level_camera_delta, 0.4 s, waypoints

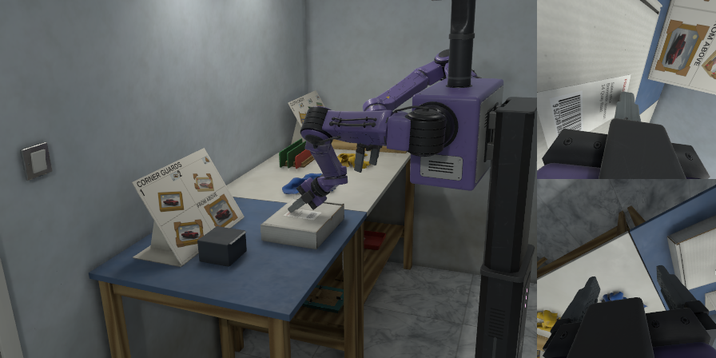R 331 579 1896, -13 98 11, -66 0 -75, 94. L 49 680 1753, -69 64 33, -58 -77 28, 0. Base. Camera 757, -2 31 95, 100 5 0

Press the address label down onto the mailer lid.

R500500500500500500500 L497505501500500500501 B500500500
